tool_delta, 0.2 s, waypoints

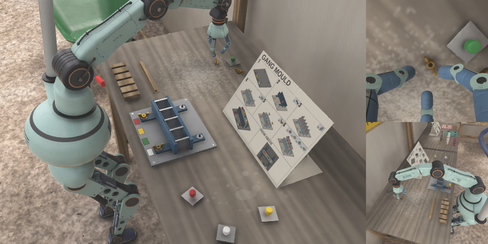R 156 1005 1490, 0 100 -1, 56 -1 -83, 38, tips 0 -27 147, 23 13 146, -23 13 146. Base. Camera 1076, 0 70 71, 100 0 0

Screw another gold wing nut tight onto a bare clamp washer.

R507505529500500500501t500500500i500500500m500500500
